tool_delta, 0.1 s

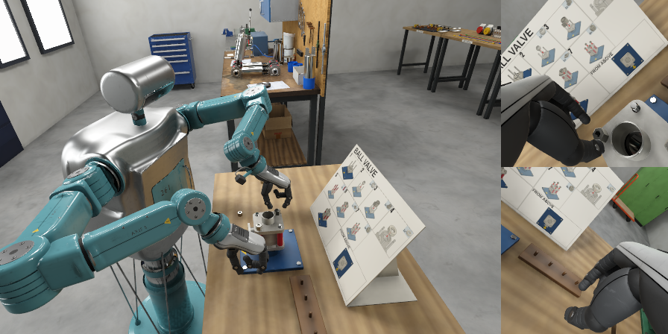R -31 552 480, 0 100 0, 100 0 -5, 16, tips 15 25 124, 15 69 125, 6 43 74. L 52 578 749, -1 100 0, -100 -1 -3, 16, tips 15 -25 124, 15 -69 125, 7 -43 74. Base. Camera 740, -3 51 86, 100 5 0

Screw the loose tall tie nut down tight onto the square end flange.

R500500500500500500501t500500500i500499500m500500500 L501500501500500489501t500500500i500500500m500500500 B500500500
